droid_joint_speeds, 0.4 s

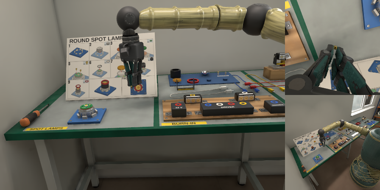R joints 103 21 88 86 102 94 -46, 788 44 109, -1 0 -100, 93 36 -1, 8. Torso joints 398. Base. Camera 62 479 367, 79 -51 -35, -56 -82 -7

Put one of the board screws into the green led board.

[0.00, -0.53, -0.05, -0.55, 0.03, -0.03, 0.22, 0.94, 0.000, 0.000, 0.000, 0.000]
